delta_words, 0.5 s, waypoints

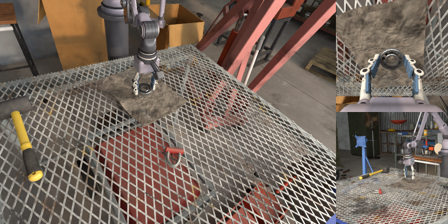R -28 491 595, -2 100 5, -86 1 -51, 61. Camera 553, 10 72 69, 99 -13 0

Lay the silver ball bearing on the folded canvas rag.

R left 5 down 36 away 4 tipaway 1 open 22
